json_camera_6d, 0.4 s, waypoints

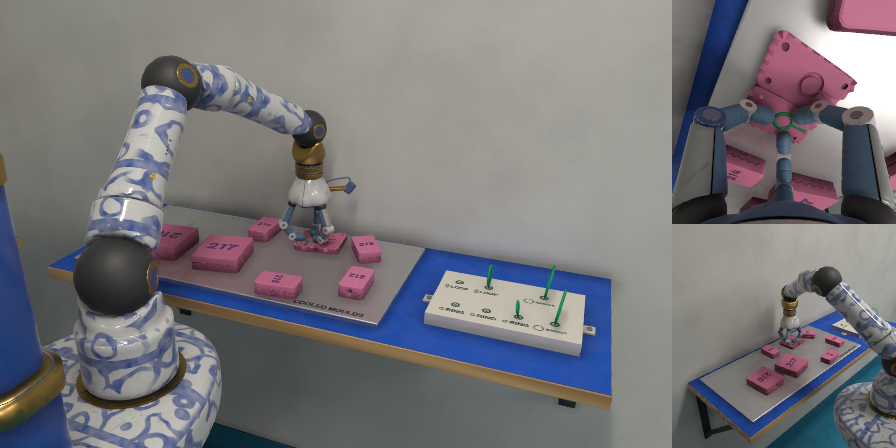R -56 34 1357, 0 92 40, -29 38 -88, 24, tips 0 -20 133, 17 10 133, -18 10 133. Base. Camera 584, 0 -92 -40
{"arm": {"position": [-0.056, 0.034, 1.357], "rotation": [0.957, 0.116, -0.266, -0.290, 0.381, -0.878], "gripper": 0.024, "thumb": [0.000, -0.020, 0.133], "index": [0.017, 0.010, 0.133], "middle": [-0.018, 0.010, 0.133]}, "base": [0.000, 0.000, 0.000]}

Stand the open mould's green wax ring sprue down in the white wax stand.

{"arm": {"position": [-0.056, 0.037, 1.358], "rotation": [0.957, 0.116, -0.266, -0.290, 0.372, -0.882], "gripper": 0.014, "thumb": [0.000, -0.015, 0.132], "index": [0.012, 0.007, 0.133], "middle": [-0.014, 0.008, 0.133]}, "base": [0.000, 0.000, 0.000]}
